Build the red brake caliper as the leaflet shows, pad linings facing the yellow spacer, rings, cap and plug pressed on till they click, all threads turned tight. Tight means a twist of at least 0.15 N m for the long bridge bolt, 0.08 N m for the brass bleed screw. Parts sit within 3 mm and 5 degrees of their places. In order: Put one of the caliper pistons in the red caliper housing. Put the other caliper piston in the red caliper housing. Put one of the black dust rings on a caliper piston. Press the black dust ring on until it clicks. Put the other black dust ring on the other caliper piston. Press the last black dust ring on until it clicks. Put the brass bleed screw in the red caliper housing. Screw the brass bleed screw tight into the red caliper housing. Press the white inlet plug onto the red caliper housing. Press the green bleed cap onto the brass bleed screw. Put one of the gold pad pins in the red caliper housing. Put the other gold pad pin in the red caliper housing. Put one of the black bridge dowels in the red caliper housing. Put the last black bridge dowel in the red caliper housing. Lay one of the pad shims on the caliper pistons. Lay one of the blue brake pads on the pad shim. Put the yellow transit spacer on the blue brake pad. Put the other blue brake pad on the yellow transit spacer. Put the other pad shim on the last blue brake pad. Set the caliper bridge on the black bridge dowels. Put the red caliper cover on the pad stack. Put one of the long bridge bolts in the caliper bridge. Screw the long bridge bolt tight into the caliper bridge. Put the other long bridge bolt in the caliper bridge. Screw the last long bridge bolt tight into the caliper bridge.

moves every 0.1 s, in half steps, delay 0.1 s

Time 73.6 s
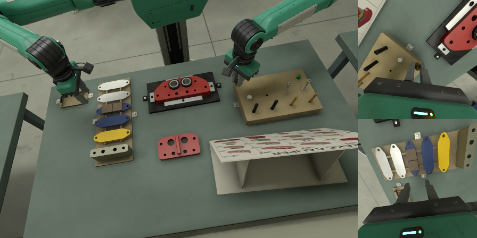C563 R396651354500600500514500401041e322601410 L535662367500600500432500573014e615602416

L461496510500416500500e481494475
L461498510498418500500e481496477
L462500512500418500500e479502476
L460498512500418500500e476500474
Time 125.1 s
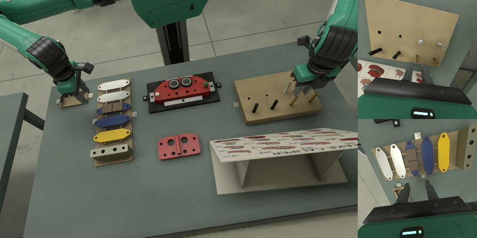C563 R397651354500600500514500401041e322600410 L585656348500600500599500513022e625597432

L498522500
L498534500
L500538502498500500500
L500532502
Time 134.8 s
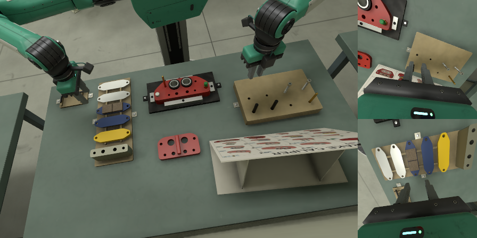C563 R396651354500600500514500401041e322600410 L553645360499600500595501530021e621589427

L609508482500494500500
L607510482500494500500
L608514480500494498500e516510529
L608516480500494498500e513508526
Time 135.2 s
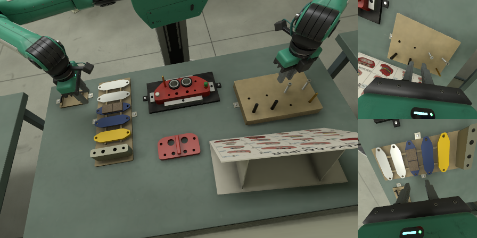C563 R396651354500600500514500401041e322600410 L574647356499600500594501533021e625592434

L605520483500494498500e510510518
L591526486500494498500
L575528487
L547526492
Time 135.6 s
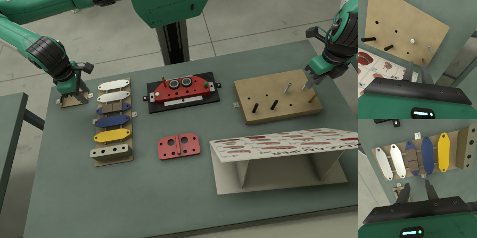C563 R397651354500600500514500401041e322600410 L596652352500600501593500537021e628594439

L522522498500498500500
L507512503
hold
hold
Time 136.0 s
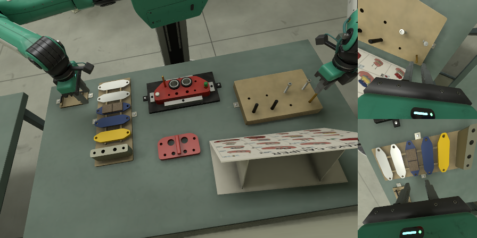C563 R397651354500600500514500401041e322600410 L602656350500600501592500539021e628597440

hold
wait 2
L498498500
hold
L498498500
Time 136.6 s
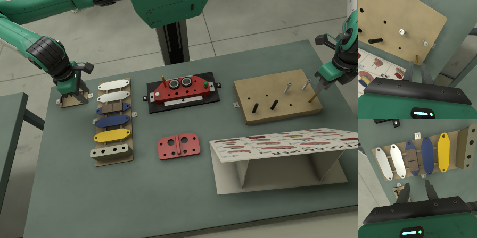C563 R397651354500600500514500401041e322600410 L602656350500600501592500539021e628597439

hold
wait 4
L500508502498500498500
L500520502496500499500
L500534502
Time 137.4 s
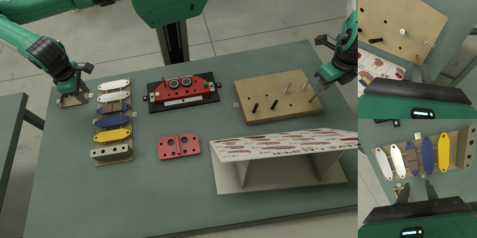C563 R397651354500600500514500401041e322600410 L602657350500600500592500539021e628597439

L500540502
L498536502
L498524502
L498510502
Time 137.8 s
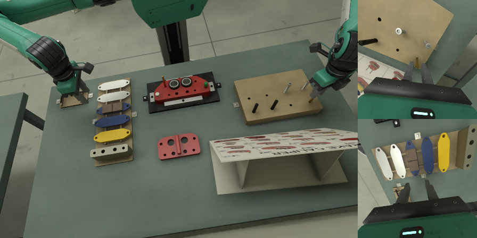C563 R397651354500600500514500401041e322600410 L602666350500600499592500539021e628601439

hold
hold
L500498502500500500478
hold
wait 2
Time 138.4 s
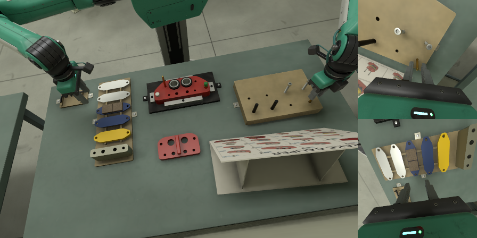C563 R397651354500600500514500401041e322600410 L602666350500600499592500539021e628601439

hold
hold
hold
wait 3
L500484502
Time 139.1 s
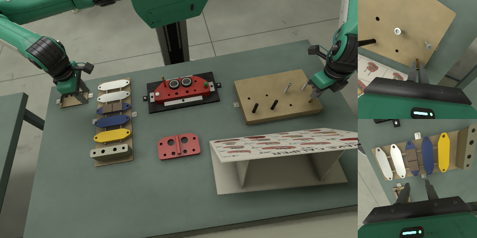C563 R397651354500600500514500401041e322600410 L602666350500600499592500539007e628601439

L500466502
L498448500
L495440503
L471444510e498476498
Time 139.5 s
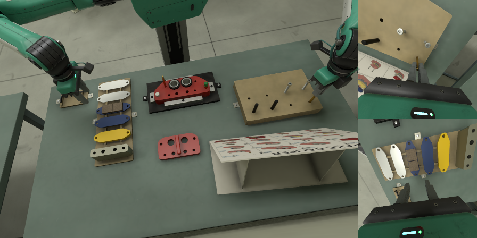C563 R397651354500600500514500401041e322600410 L602659350500600499592500539007e628598440

L444454517e494474493
L421462524
L406470529
L398476531
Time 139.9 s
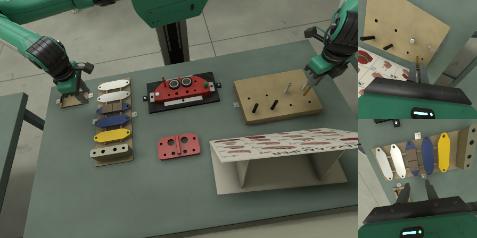C563 R397651354500600500514500401041e322600410 L591650353501600499592500539007e628594439

L396482531500500502500
L395484534e484484471
L397486533e478482464
L397488533e475484458
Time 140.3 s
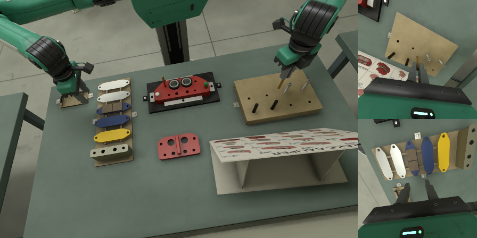C563 R397651354500600500514500401041e322600410 L569646360501600499592500539007e625591435

L397492533e472486455
L397492533
L397494533
L396498531
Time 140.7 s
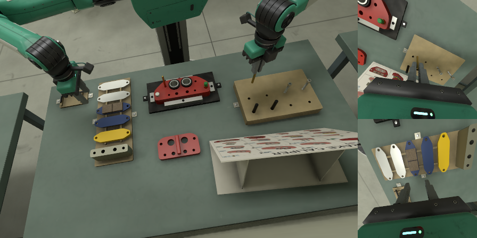C563 R396651354500600500514500401041e322600410 L544644368501600499592500539007e617587422

L395502534e448486437
L395504534e442484436
L397506533500500502500e436490435
L398512533e432496436
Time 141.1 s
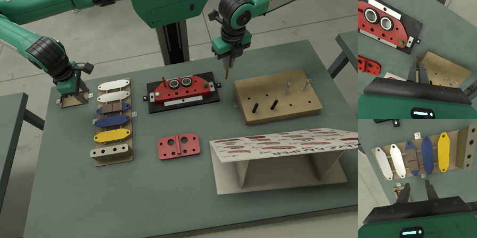C563 R396651354500600500514500401041e322600410 L524645374501600499592499539007e608584412

L400518532e426498437
L416524529
L433530524
L462530516
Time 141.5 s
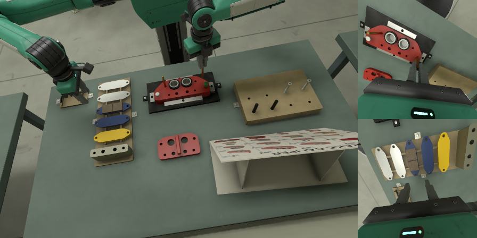C563 R396651354500600500514500401041e322600410 L501650381501600500592499539007e590584396

L484524509
L497512505
hold
hold
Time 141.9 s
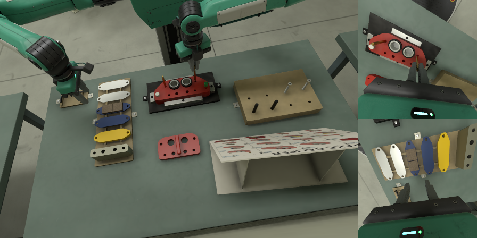C563 R397651354500600500514500401041e322600410 L497655382500600500592500539007e588586395

hold
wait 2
L504498501
hold
hold
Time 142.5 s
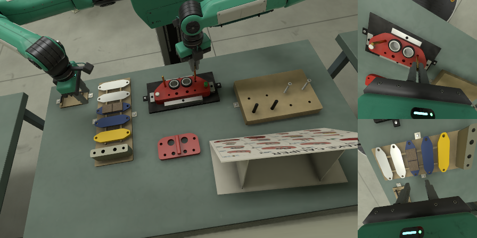C563 R396651354500600500514500401041e322600410 L497654382500600500592500539007e589586395

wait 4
L501504504
L501508504
L501510504
L501510504
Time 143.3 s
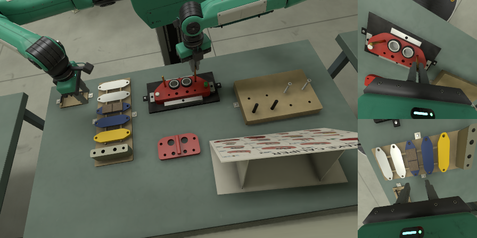C563 R396651354500600500514500401041e322600410 L497656382500600500592500539007e588587395

L501512504
L500512502
L500516502
L501520504
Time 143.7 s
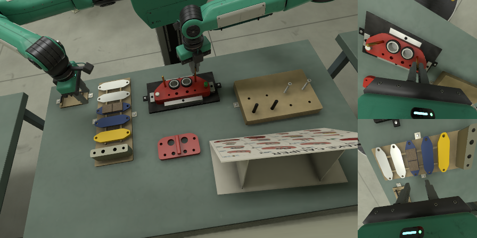C563 R396651354500600500514500401041e322600410 L497658382500600499592500539007e588588394

L501518504
L500512502
hold
hold
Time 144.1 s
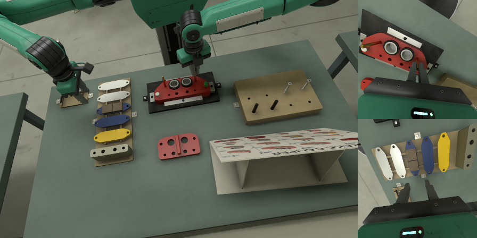C563 R396651354500600500514500401041e322600410 L497662382500600499592500539007e588591393

hold
L501502504500500500511
hold
hold
L502498502
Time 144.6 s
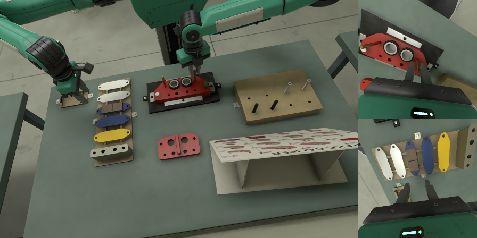C563 R396651354500600500514500401041e322600410 L497662382501600500592500539018e588591393

hold
hold
hold
L500484502
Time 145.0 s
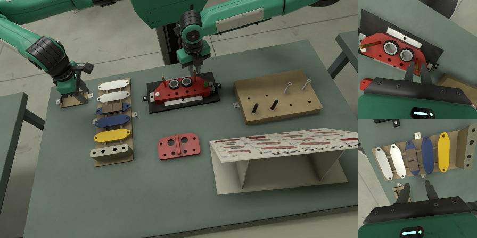C563 R396651354500600500514500401041e322600410 L497662382501600500592500539018e588591393

L502468502
L504454501
L513448495500502500500e513470514
L537456482500506500500e532476526
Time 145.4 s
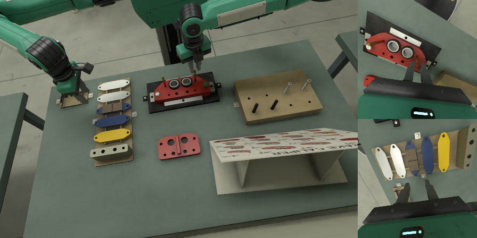C563 R396651354500600500514500401041e322600410 L498655382500600500592500539018e588588394

L565470468500508500508
L586484460500508500500
L597490454500510500500
L601496453500510500500
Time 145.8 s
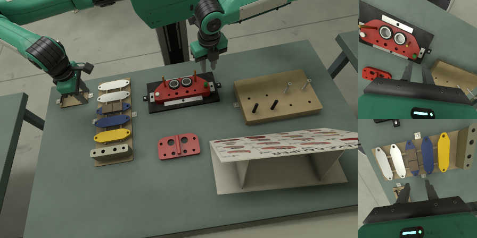C563 R396651354500600500514500401041e322600410 L512649374500600500594500533026e598585402

L599498453500510500500
L599502453500510498500e544508544
L598504451500510498500
L598506451500510500500
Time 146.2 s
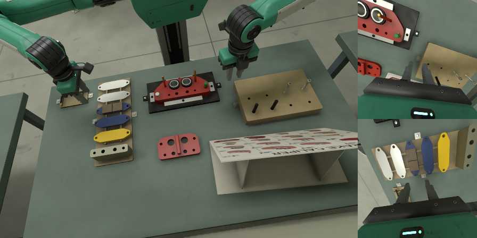C563 R396651354500600500514500401041e322600410 L536650362500600500597500524026e612589415

L598510451500510500500
L599512453500510498500
L597516454500510498500
L584520461500508500500
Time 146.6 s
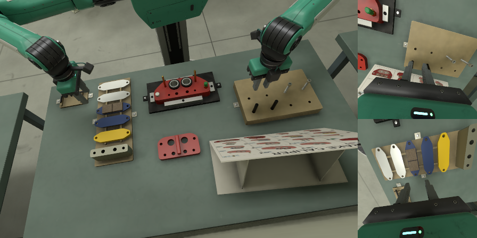C563 R396651354500600500514500401041e322600410 L554652352500600501598500518026e617592420

L569522468498508500500e508512509
L543522481
L525518491500502498500
hold
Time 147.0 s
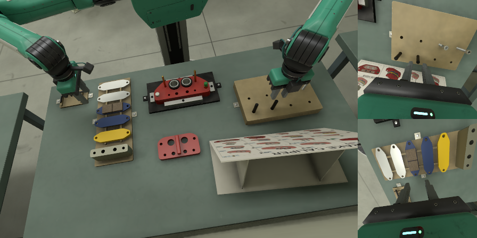C563 R397651354500600500514500401041e322600410 L567657346500600501599500513026e619595423

L502500500
hold
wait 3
L498498502
hold
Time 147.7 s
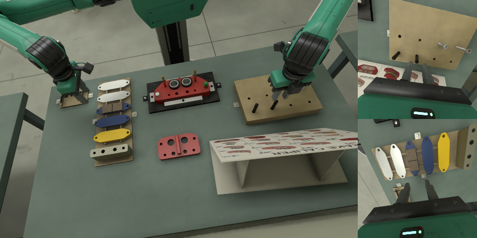C563 R396651354500600500514500401041e322600410 L567658345500600501599500513026e619595423

L498498502
hold
hold
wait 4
L500508502498500500500
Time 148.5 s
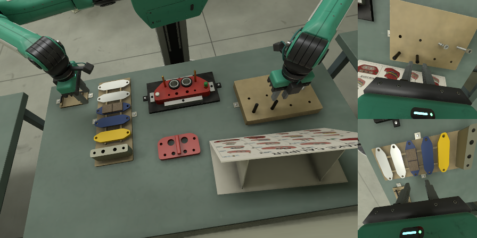C563 R396651354500600500514500401041e322600410 L567657345500600501599500513026e619595423

L500520502
L503534504
L503540504
L500534502
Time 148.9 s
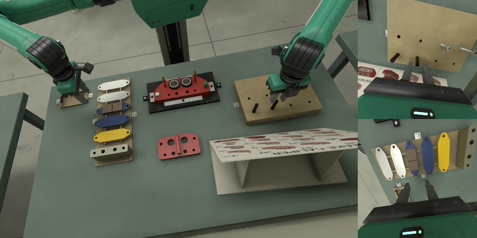C563 R396651354500600500514500401041e322600410 L567664345500600500599500513026e619598423

L500524502
L500510502
hold
hold
